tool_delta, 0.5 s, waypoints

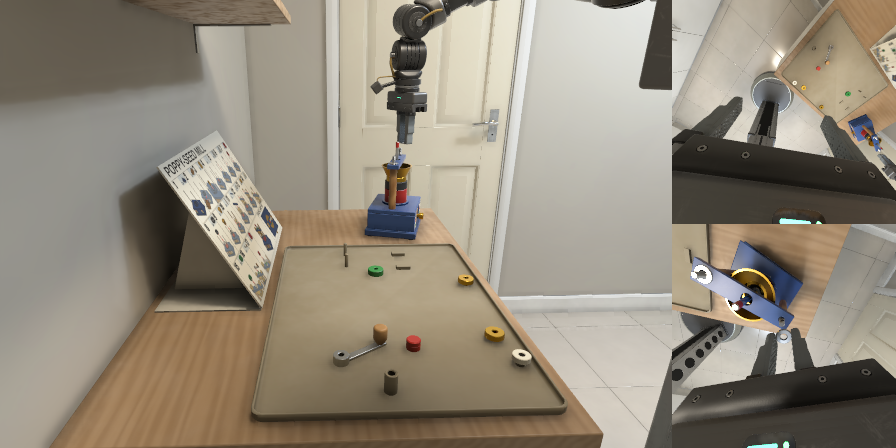R 182 185 1187, 0 100 0, -49 0 87, 21. L 240 -157 423, 0 100 0, -51 0 86, 110. Base. Camera 1275, 0 34 94, 100 1 0

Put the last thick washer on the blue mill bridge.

R507501501500500500489 L500500500500500500500 B500500500
